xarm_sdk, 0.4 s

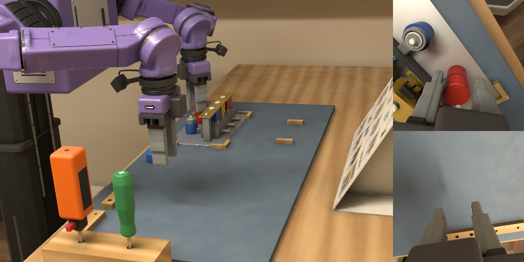R 430 -391 127, 0 0 -100, -6 -100 0, 35. L 353 100 66, 0 0 -100, -64 77 0, 40. Base. Camera 807 -1419 558, -27 90 -34, 96 27 -7
right.set_servo_cartesian([430.1, -391.3, 126.9, -179.9, 0.1, -3.5])
right.set_gripper_position(312)
left.set_servo_cartesian([353.4, 99.6, 65.9, 179.8, 0.0, -140.5])
left.set_gripper_position(360)
base.move(0.0, 0.0, 0.0)

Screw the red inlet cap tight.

right.set_servo_cartesian([430.2, -391.1, 127.3, -179.9, 0.0, -3.5])
left.set_servo_cartesian([356.4, 96.7, 66.7, 179.8, 0.1, -112.6])
left.set_gripper_position(0)
base.move(-0.1, 0.1, 0.0)
